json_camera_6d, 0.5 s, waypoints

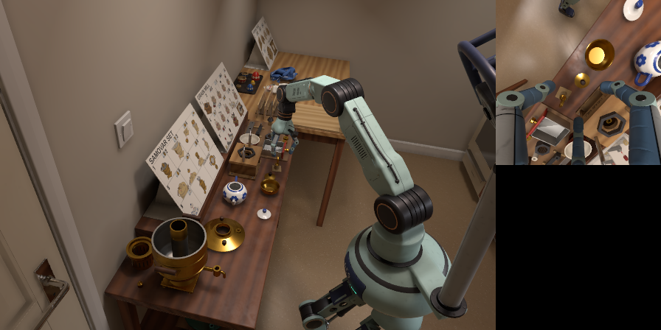R 136 -64 1552, -9 87 49, -99 -11 0, 76, tips 0 -47 146, 39 23 146, -39 23 146. Base. Camera 1039, 6 -79 -61
{"arm": {"position": [0.136, -0.064, 1.552], "rotation": [-0.054, 0.489, -0.870, -0.994, -0.107, 0.001], "gripper": 0.076, "thumb": [0.000, -0.047, 0.146], "index": [0.039, 0.023, 0.146], "middle": [-0.039, 0.023, 0.146]}, "base": [0.000, 0.000, 0.000]}

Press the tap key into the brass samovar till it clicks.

{"arm": {"position": [0.135, -0.061, 1.641], "rotation": [-0.035, 0.601, -0.798, -0.997, -0.075, -0.013], "gripper": 0.070, "thumb": [0.000, -0.043, 0.147], "index": [0.037, 0.022, 0.147], "middle": [-0.037, 0.022, 0.147]}, "base": [0.000, 0.000, 0.000]}
